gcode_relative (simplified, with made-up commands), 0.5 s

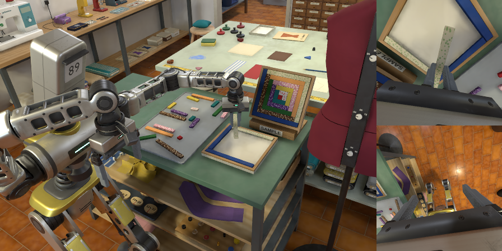R 394 -86 369, 0 0 -100, 0 -100 0, 110. L 367 585 94, 0 0 -100, -87 -50 0, 18. Base. Camera 941 -502 927, -50 66 -56, 82 56 -8

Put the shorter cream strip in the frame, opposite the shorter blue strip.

T2 G91 G1 X84.5 Y-30.1 Z2.8 A-0.2 B-0.2 C-19.8 S0.5
